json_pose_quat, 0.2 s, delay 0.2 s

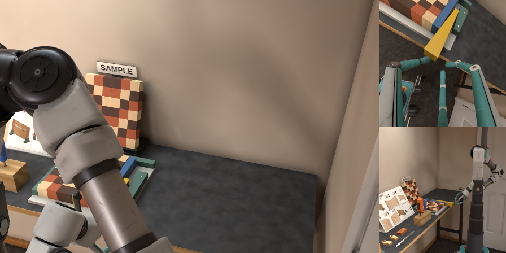R 216 -210 37, 62 -15 -77, -24 -97 0, 38, tips 0 -45 199, 13 8 200, -13 8 200. Base. Camera -566 -448 878, 85 2 -53, 4 -100 2
{"arm": {"position": [0.216, -0.210, 0.037], "rotation": [0.040, 0.934, -0.114, 0.337], "gripper": 0.038, "thumb": [0.000, -0.045, 0.199], "index": [0.013, 0.008, 0.200], "middle": [-0.013, 0.008, 0.200]}, "base": [0.000, 0.000, 0.000]}

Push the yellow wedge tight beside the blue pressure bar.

{"arm": {"position": [0.265, -0.231, 0.037], "rotation": [0.047, 0.919, -0.116, 0.373], "gripper": 0.037, "thumb": [0.000, -0.044, 0.200]}}
